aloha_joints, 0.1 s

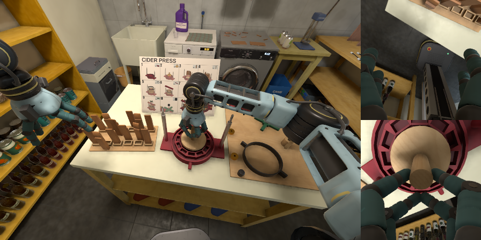R joints 77 31 -80 96 -100 95 18, 477 -95 964, -1 0 -100, -71 -71 1, 22, tips 19 -19 130, 19 19 131, -19 5 126, -19 -5 126. L joints 107 70 -89 112 -78 103 -32, 420 303 1106, 0 0 -100, 25 -97 0, 112, tips 19 66 131, 19 -66 131, -19 -66 131, -19 66 131. Torso joints 728. Base. Head -6 48. Camera 133 -8 1427, 67 -7 -74, -11 -99 0
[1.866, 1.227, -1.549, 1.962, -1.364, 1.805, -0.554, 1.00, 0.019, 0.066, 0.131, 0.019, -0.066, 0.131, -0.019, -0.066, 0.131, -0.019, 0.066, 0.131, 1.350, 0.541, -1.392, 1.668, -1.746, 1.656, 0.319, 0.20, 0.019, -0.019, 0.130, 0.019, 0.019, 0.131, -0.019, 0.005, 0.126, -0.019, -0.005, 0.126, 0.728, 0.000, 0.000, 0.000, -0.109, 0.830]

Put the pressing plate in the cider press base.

[1.866, 1.227, -1.549, 1.962, -1.364, 1.805, -0.554, 1.00, 0.019, 0.066, 0.131, 0.019, -0.066, 0.131, -0.019, -0.066, 0.131, -0.019, 0.066, 0.131, 1.342, 0.537, -1.398, 1.661, -1.756, 1.645, 0.315, 0.06, 0.019, 0.002, 0.122, 0.019, -0.013, 0.115, -0.019, -0.009, 0.117, -0.019, 0.009, 0.117, 0.728, 0.000, 0.000, 0.000, -0.109, 0.830]
